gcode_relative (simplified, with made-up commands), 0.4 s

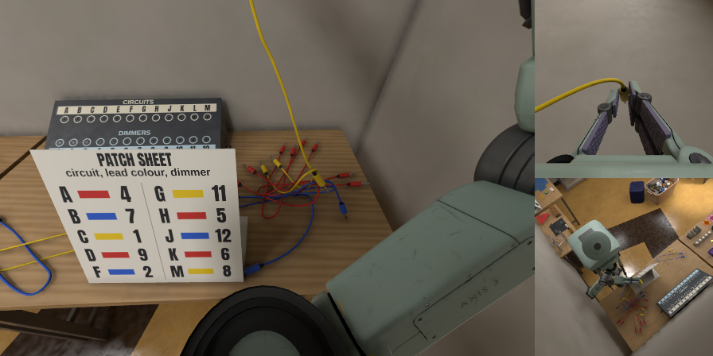R 644 44 1521, 71 68 19, 3 -30 95, 15. Base. Head -2 47. Camera 236 -3 1314, 68 -2 -73, -4 -100 0

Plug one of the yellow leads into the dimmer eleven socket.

G91 G1 X13.8 Y44.5 Z-6.3 A5.3 B3.7 C5.3 S0.5
